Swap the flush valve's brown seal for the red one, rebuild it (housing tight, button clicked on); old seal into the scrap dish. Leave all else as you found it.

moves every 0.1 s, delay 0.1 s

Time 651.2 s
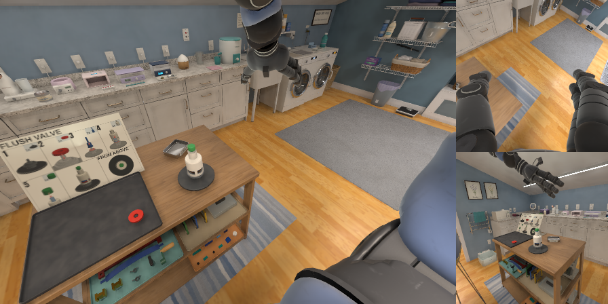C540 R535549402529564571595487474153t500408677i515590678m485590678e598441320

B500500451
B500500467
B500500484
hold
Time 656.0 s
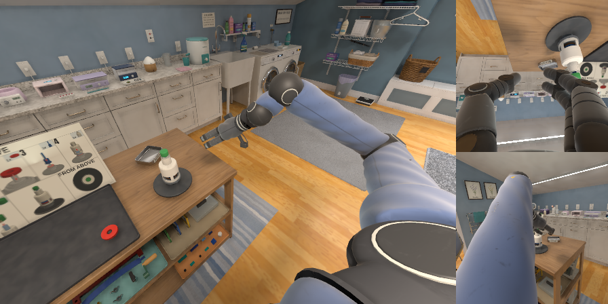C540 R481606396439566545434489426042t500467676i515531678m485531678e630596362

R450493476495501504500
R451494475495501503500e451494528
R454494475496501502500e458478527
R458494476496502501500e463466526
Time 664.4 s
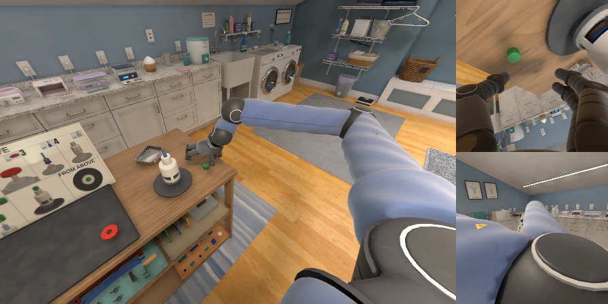C540 R466638406458579545409465478087t500444676i515554678m485554678e610580379

R482474489484516498500e455467522
R482476489486515498500e462456518
R484478489488514498500e467450514
R484480489489513498500e469451510
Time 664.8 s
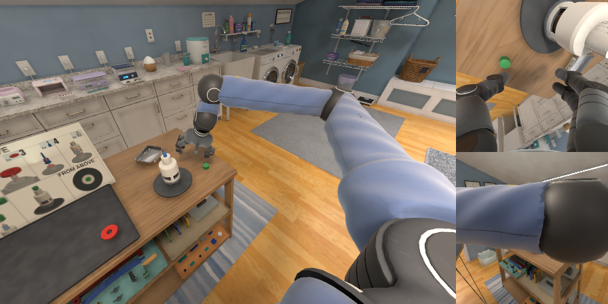C540 R459629402468588535407464507088t500444676i515554678m485554678e592566388

R485481490489513498500e471454506
R482477489488516497500e467450506
R479479486486519496500e460451504
R474474484486521496500e454446501
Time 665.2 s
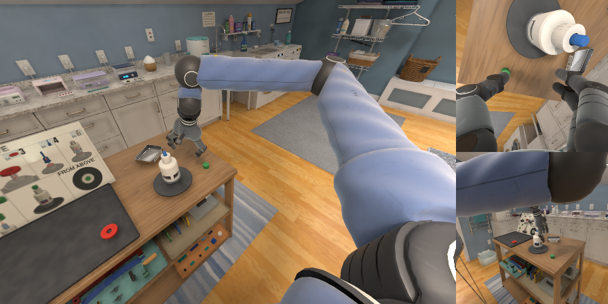C540 R452621397478594525410470533088t500444676i515554678m485554678e578545392

R471477481485523494500e448447497
R468475480485525493500e443443492
R469482480486524493500e445450489
R474490482489520493500e454462489
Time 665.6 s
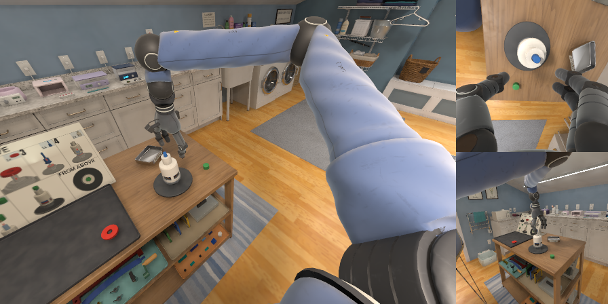C540 R440612389492599509427488567088t500444676i515554678m485554678e556521391

R483499488493514495500e467475491
R491505494496509497500e480484493
R496504497498505499500e491493497
R499500498
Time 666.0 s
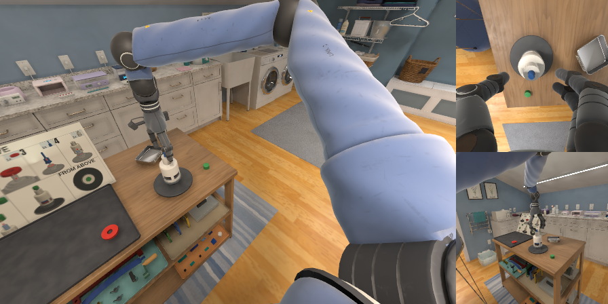C540 R435613385500600500441500580088t500444676i515554678m485554678e541507387

hold
R500499499500499500500
hold
hold
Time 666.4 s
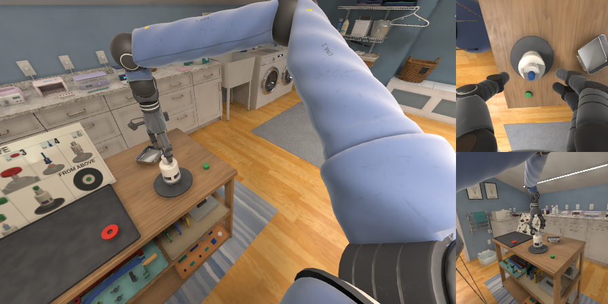C540 R434613385500600500441500581088t500444676i515554678m485554678e540507386

R499507498e499498499
R500516497e497493497
R501523497e495489495
R501527498e495496498
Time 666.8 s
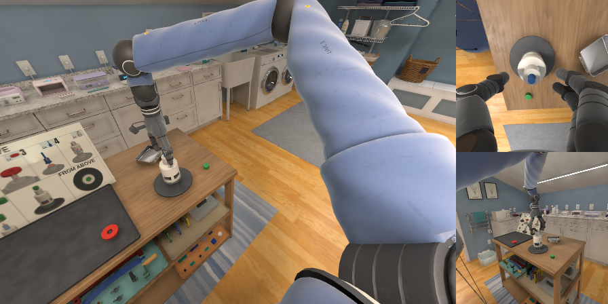C540 R434618385501600500441500580088t500444676i515554678m485554678e539505385

R500527498e497508503
R500526499e498516506
R500522499e499516506
R500517498t500504500i500496500m500496500e499513505
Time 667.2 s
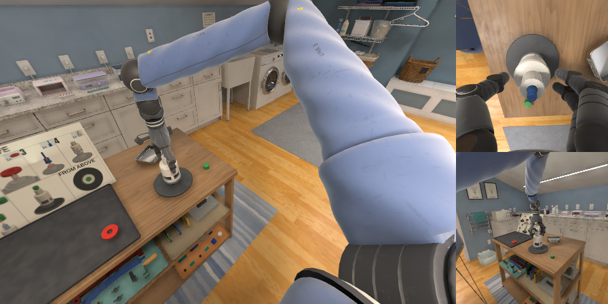C540 R435629385501600500441501580088t500444676i515554678m485554678e537506385

R500509498t500512500i500488500m500488500
R500504498t500512500i500488500m500488500
Rt500512500i500488500m500488500
R500501499t500502500i500498500m500498500
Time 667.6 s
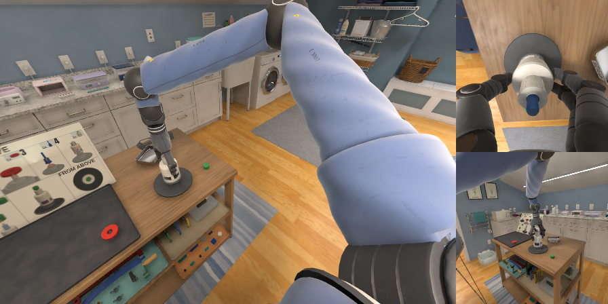C540 R435634385500600500441500580069t500454677i515545678m485545678e536509387

Rt500513497i500490498m500490498
Rt500525494i500481496m500481496
Rt500531492i500476495m500476495
hold
R500500499500498500500t500533491i500474495m500474495
R500500499500487500500
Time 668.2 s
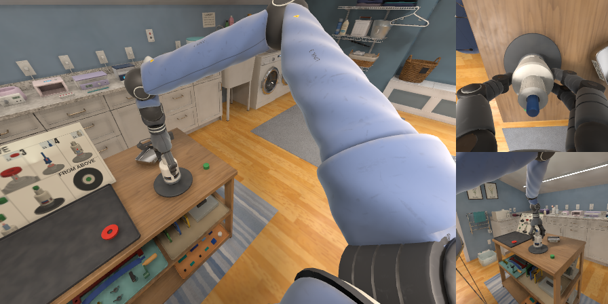C540 R435634385500600500440500580066t500456676i515544678m485544678e536509387

R500500499500473500500e498495498
R500500499500461500500
R499499499500454500500e495488495
R499499499500451500500
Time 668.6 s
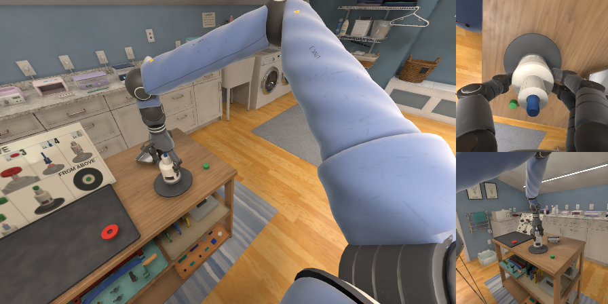C540 R435634385500600500413500549066t500456676i515544678m485544678e536507386

R499499499500450500500e494487494
R499499499500450500500
R499499499500450500500e493486493
R499499499500449500500
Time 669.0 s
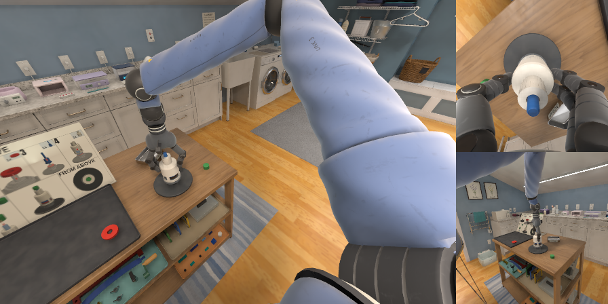C540 R435634385500600500403500477066t500456676i515543678m485543678e533501383

R499499499500449500500e492486492
R499499499500449500500
R499499499500449500500e491486492
R499499499500449500500
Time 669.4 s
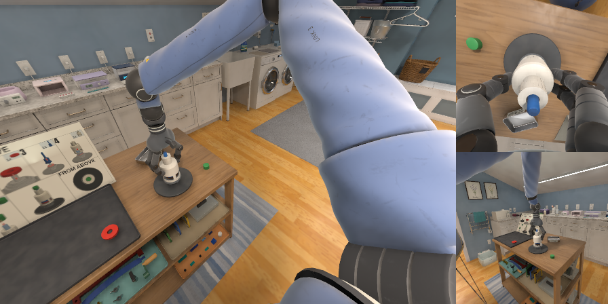C540 R435634385500600500445500416066t500456676i515543678m485543678e530494379

R499499498500449500500e490485490
R499499498500450500500
R499499498500450500500
R500499498500449500500e488486489
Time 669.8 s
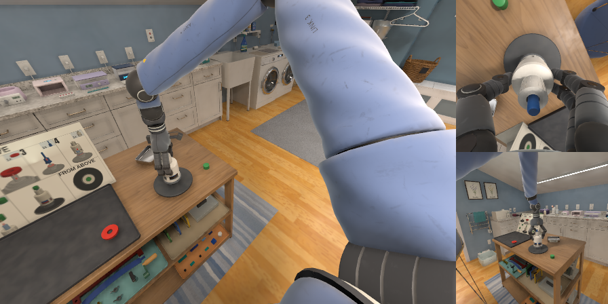C540 R435633385500600500517500401066t500456676i515543678m485543678e526486375

R500499498500449500500
R500499498500449500500
R500499498500449500500e486486487
R500499499500449500500
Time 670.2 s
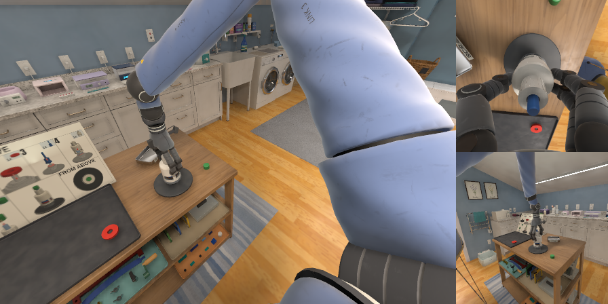C540 R435633385500600500581500441066t500456676i515543678m485543678e522480370

R500499499501449500500
R500499499501450500500e485488487
R500499499500450499500
R500499499500451499500
